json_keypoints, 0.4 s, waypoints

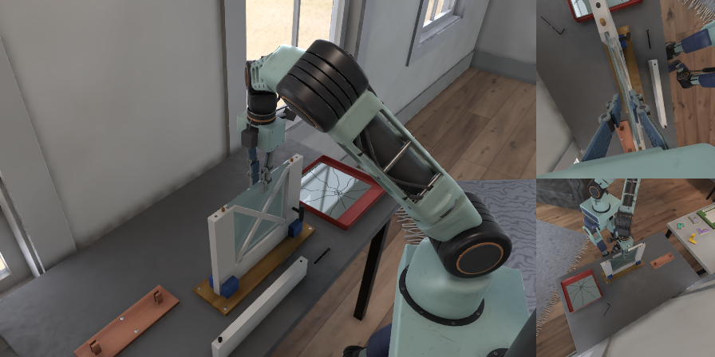R 456 -209 282, 2 -1 -100, -93 36 -2, 20. Base. Camera 191 581 934, 23 -76 -61, -95 -31 2
{"arm": {"points": [453.7, -207.9, 401.8, 474.3, -215.9, 282.2, 437.0, -201.7, 281.5]}, "base": [0.0, 0.0, 0.000]}

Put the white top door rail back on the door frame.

{"arm": {"points": [455.2, -208.2, 421.8, 474.4, -215.8, 301.9, 436.9, -201.8, 301.7]}, "base": [-0.8, 0.4, 0.000]}
